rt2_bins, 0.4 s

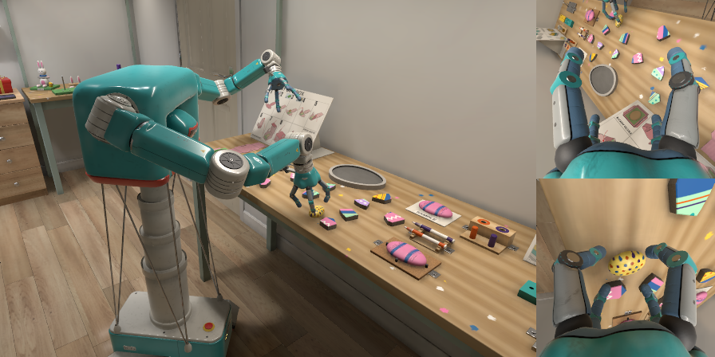R 554 -53 47, 25 11 -96, 96 4 26, 72, tips 0 -42 123, 43 0 123, 0 43 123, -43 0 123. L 420 401 273, 32 -70 -64, -90 -43 1, 126, tips 0 73 123, 73 0 123, 0 -73 123, -73 0 123. Base. Camera 517 -1100 615, -9 90 -42, 99 11 1

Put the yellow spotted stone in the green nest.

0 136 131 104 120 149 125 110 128 128 128 128 128 128 128 128 128 128 128 128 128 128 128 128 128 128 0 128 128 128 128 128 128 128 128 128 128 128 128 128 128 128
